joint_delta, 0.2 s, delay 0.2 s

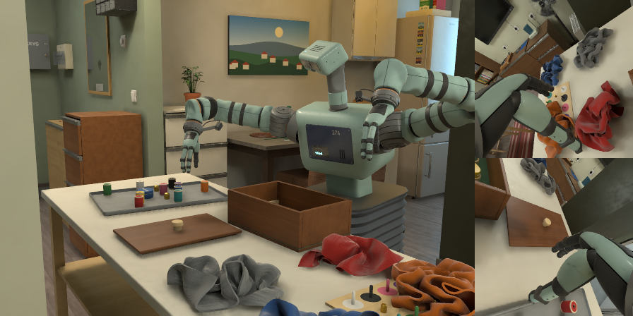R joints 89 82 -64 109 105 -66 39, 563 -227 145, 0 0 -100, 86 51 0, 71, tips 13 -3 104, 18 81 106, 3 81 105. L joints 118 102 -83 110 113 -92 78, 519 384 262, 0 0 -100, -96 -27 0, 81, tips 13 10 103, 18 -89 104, 3 -90 105. Torso joints 162. Base. Camera 1515 947 442, -69 -70 -17, -71 70 0

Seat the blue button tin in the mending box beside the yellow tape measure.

R432584524422579535344501t500500500i500500500m500500500 L500499500500500500500500 B500500500
